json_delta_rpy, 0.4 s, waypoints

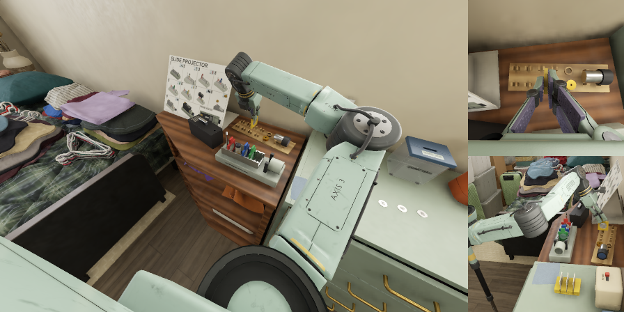R 842 153 947, 48 -14 -86, -30 -96 -1, 6. Camera 232 28 1321, 65 24 -72, 34 -94 0

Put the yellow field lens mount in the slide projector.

{"arm": {"position": {"x": -126.0, "y": -44.8, "z": 61.6}, "rotation": {"roll": 0.4, "pitch": 0.3, "yaw": 3.4}, "grip": 0.00}}
